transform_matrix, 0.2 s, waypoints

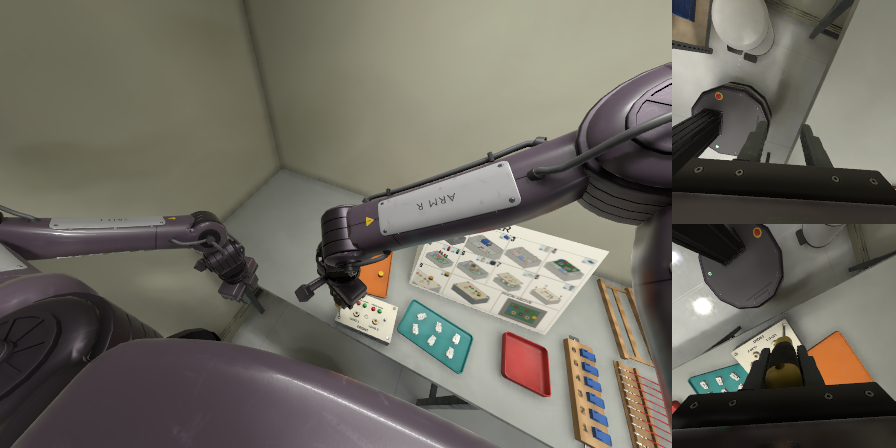R 330 94 210, -1 1 -100, 49 87 0, 33. L 292 366 103, 0 0 -100, 99 12 0, 42. Base. Head 20 50. Camera 127 30 755, 60 22 -77, 34 -94 0
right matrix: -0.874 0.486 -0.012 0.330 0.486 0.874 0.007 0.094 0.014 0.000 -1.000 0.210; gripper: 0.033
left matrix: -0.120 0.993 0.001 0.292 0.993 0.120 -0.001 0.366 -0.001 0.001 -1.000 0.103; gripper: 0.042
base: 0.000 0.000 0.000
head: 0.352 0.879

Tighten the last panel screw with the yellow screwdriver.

right matrix: -1.000 0.027 -0.015 0.331 0.027 1.000 -0.001 0.094 0.015 -0.001 -1.000 0.210; gripper: 0.000
left matrix: -0.121 0.993 0.001 0.291 0.993 0.121 -0.009 0.366 -0.009 0.000 -1.000 0.102
